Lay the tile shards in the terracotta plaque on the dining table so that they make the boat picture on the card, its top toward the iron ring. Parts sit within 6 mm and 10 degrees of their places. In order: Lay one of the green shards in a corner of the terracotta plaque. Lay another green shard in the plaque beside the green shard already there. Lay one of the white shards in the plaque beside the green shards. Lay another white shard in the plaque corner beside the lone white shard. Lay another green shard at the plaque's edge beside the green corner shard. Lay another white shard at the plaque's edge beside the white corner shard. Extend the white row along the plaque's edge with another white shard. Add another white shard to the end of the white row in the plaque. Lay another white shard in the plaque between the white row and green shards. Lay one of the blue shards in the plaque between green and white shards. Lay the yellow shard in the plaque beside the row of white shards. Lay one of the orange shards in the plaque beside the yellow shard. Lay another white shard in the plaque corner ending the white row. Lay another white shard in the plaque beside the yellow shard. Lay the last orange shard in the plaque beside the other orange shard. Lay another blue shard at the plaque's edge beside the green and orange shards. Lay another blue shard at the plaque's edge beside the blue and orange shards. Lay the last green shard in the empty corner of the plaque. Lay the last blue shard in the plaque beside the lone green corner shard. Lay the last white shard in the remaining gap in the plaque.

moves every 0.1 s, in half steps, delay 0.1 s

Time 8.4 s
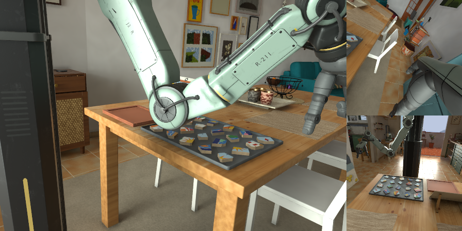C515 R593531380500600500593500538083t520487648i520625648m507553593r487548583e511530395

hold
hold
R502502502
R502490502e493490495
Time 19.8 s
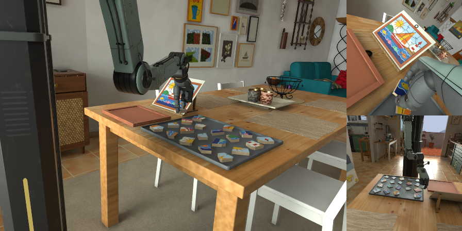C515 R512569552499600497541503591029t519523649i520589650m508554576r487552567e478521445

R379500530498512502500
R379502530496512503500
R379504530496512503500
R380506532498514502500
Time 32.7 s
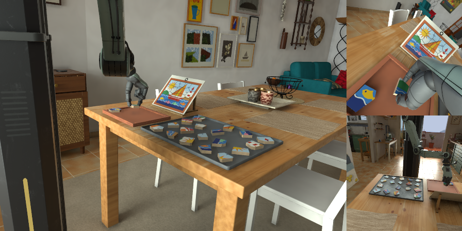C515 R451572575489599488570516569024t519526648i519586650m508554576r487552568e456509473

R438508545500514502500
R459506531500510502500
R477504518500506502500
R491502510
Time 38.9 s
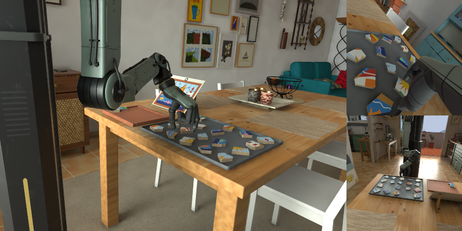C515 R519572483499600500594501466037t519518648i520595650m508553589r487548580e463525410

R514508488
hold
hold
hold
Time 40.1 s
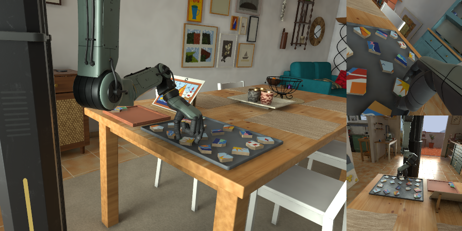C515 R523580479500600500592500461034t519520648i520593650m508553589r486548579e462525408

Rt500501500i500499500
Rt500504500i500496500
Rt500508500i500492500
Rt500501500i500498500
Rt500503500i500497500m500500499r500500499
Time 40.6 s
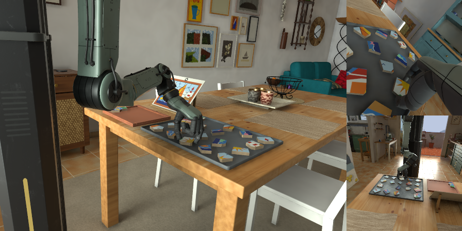C515 R523580479500600500592500461028t519524649i519588650m508553589r487548580e462525408

Rt501507499i501493499m500500496r500500496
Rt501510499i501490499
Rm500500496r500500496
Rt500511498i501489498m500500496r500500497
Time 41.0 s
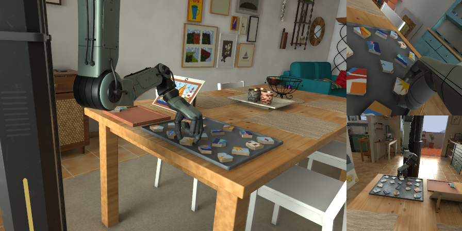C515 R523580479500600500592500461026t519524649i520587650m508553586r487549577e462525408

Rt500512498m500500496r500500497
Rt501512498m500500496r500500497
R502502502m500500496r500501497
R500492502
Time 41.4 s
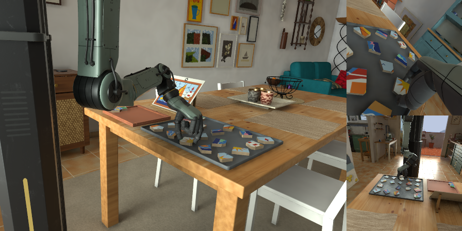C515 R523580479500600500592500461026t519525648i519587650m508553581r487549573e462525408

R499482506500498500500m500500497r500501497
R489474518500494500500
R480470536500490502500m500501497r500501497
R467472556501486504500
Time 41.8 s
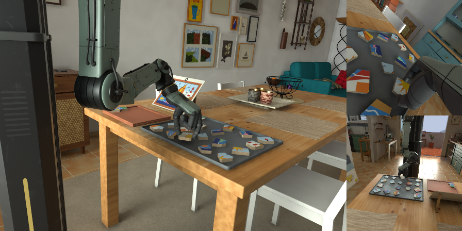C515 R520574483500600500594500465026t519525649i519587650m508553577r487550569e463525410

R455478572501482504500
R445486586501478504500r500501499
R439492595501476506500
R437496598501476506500
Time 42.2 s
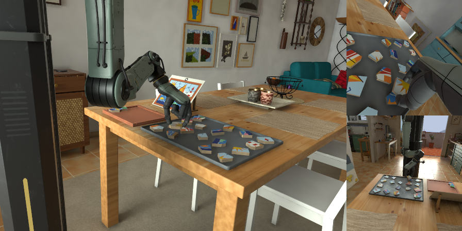C515 R508570501498600500598502481027t519525649i519587650m508554575r486551568e467525420

R437498598501476506500
R437500598501474506500
R437500600501474506500
R437500600501474508500
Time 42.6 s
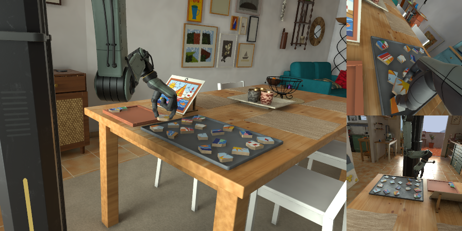C515 R494569523495600499600505499027t519525649i519587650m508554575r486551567e467524435

R437502600501474508500
R437504598501476506500
R437504600501476506500
R437504600501474506500
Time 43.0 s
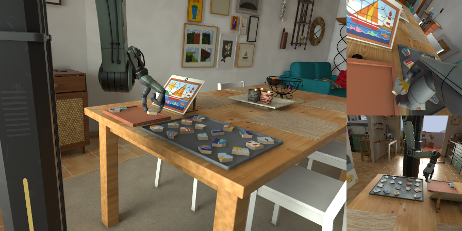C515 R479569545491600498598509518027t519525649i519587650m508554575r486551567e464520452

R437506600501474506500
R437508600499476506500
R439508597499476504500
R443510595501476504500
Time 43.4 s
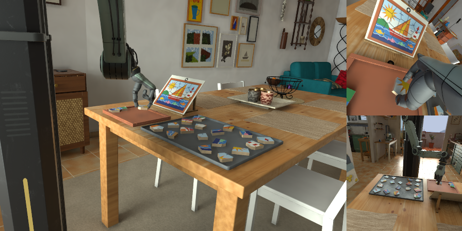C515 R467570564489599494593513534027t519525649i519587650m508554575r486551567e460514466

R444510588501478506500
R450510579501480506500
R457510570501482504500
R468508554500486502500
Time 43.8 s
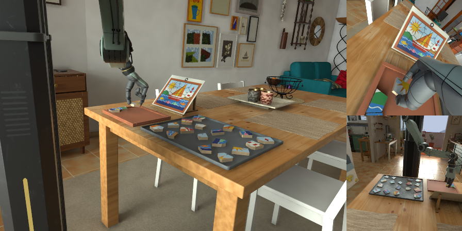C515 R453572584487599491585516550027t519525649i519587650m508554575r486551567e454498487

R482506537502492502500
R493506519502496502500
hold
hold
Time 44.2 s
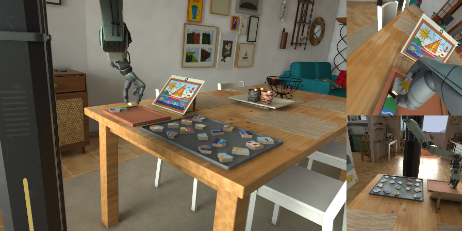C515 R450572589487599490583516554027t519525649i519587650m508554575r486551567e453493492

R502504502
hold
hold
R502508502
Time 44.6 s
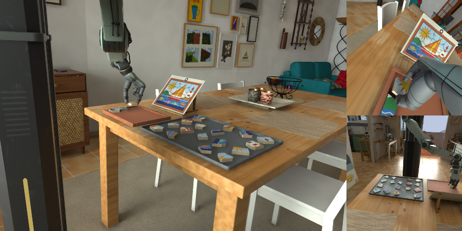C515 R450572589486599491583516554027t519525649i519587650m508554575r486551567e453493492

R500516500
R500520500
R500520502
R500518502
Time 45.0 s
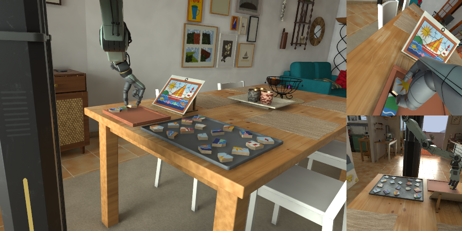C515 R450576588486599491583516554027t519525649i519587650m508554575r486551567e452492493

R500514502
R500510502
R496506503
R496506503
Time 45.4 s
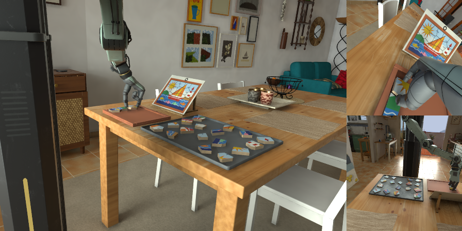C515 R449578588486599491583516554027t519525649i519587650m508554575r486551567e452491494

hold
Rt500512498i502489498
hold
Rt500510498i502490498
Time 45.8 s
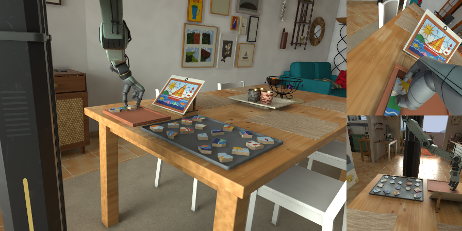C515 R449578588486599491583516554027t519525649i520587650m508554575r486551567e452490494

Rt500505499i500496499
Rt501500500i499500500
Rt500499500i499501500
hold
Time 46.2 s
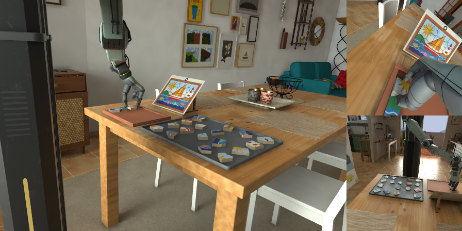C515 R449578588486599491583516554028t519524648i519588650m508554575r486551567e452490494

Rt500499500i500501500
Rt500498500i500502500
Ri500503500
Ri500503500
Ri500503500
hold
R502498502t500496500i500506500m500499502r500499502
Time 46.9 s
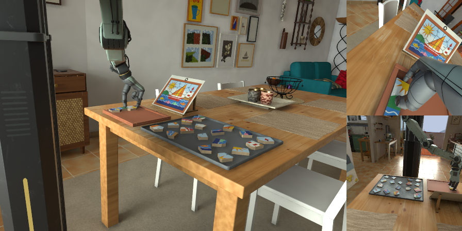C515 R449578588486599491583516554031t519521649i519590650m508554575r486551567e452490494

R504490499t500493500i500510500m500499507r500498506
R513484490500504500500t500493500i500507500m500499510r500499506
R526478475500506500500m500499509r500499507
R540480461500506500500m499500507r500499506
